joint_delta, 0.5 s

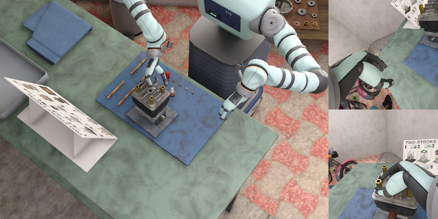R joints 123 56 -100 109 -139 39 -51, 576 27 241, 12 76 -64, 99 -16 0, 14, tips 12 21 104, 13 58 105, 6 36 62. L joints 78 82 -30 105 116 -105 64, 538 305 286, 0 1 -100, -99 17 0, 34, tips 13 -16 104, 17 -63 105, 4 -63 105. Torso joints 181. Base. Camera 1276 623 1719, -37 -31 -87, -62 79 -2

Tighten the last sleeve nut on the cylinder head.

R498498500498500498499494t500504500i500495500m500500500 L500500500500500500500499t500500500i500500500m500501500 B500500500
